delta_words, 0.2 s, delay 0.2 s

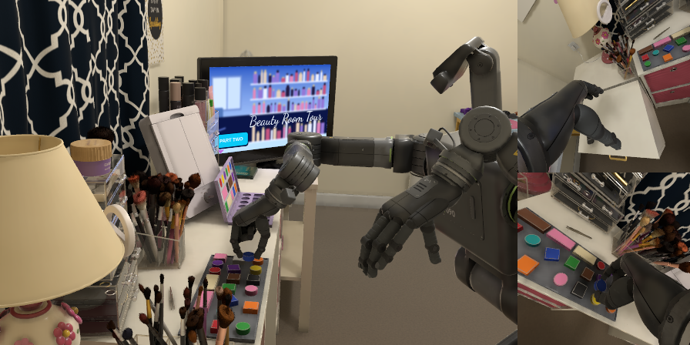R -11 503 1088, -1 100 -1, -100 -1 10, 13, tips 15 27 124, 16 66 125, 6 45 64, -10 41 58, -22 41 52. L 226 341 725, 0 100 0, 97 0 24, 96, tips 15 12 123, 21 -106 124, 4 -106 125, -13 -107 122, -28 -104 102. Camera 568, 1 28 96, 100 -3 0

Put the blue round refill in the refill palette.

R left 1 away 101 tipaway 0 close 13t500506499i501495498m500500500r499501499l501499501 L right 0
